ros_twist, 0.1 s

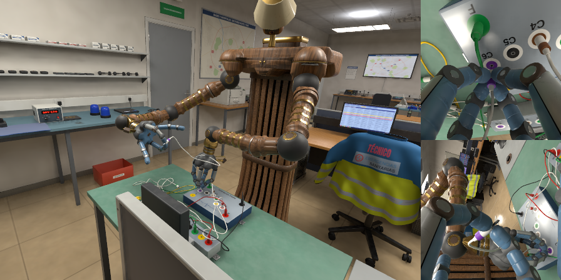R 667 -118 335, -24 95 -19, -40 -28 -87, 4, tips 0 -11 162, 123 0 175, 0 12 162, -116 0 177. L 495 -61 84, 19 -9 -98, -40 90 -16, 5, tips 0 15 178, 13 0 178, 1 -10 178, -12 0 177. Base. Camera 1219 665 661, -70 -65 -30, -69 72 5

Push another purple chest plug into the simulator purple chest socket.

right_twist: {linear: {x: 0.000, y: 0.000, z: 0.000}, angular: {x: 0.00, y: 0.00, z: 0.00}}
right_gripper: {position: 0.000}
right_thumb: {thumb_x: 0.000, thumb_y: 0.000, thumb_z: 0.000}
right_index: {index_x: 0.000, index_y: 0.000, index_z: 0.000}
right_middle: {middle_x: 0.000, middle_y: 0.000, middle_z: 0.000}
right_ring: {ring_x: 0.000, ring_y: 0.000, ring_z: 0.000}
left_twist: {linear: {x: -0.002, y: 0.008, z: -0.019}, angular: {x: 0.00, y: 0.00, z: 0.00}}
left_gripper: {position: 0.000}
left_thumb: {thumb_x: 0.000, thumb_y: 0.000, thumb_z: 0.000}
left_index: {index_x: 0.000, index_y: 0.000, index_z: 0.000}
left_middle: {middle_x: 0.000, middle_y: 0.000, middle_z: 0.000}
left_ring: {ring_x: 0.000, ring_y: 0.000, ring_z: 0.000}
cmd_vel: {linear: {x: 0.000, y: 0.000}, angular: {z: 0.00}}
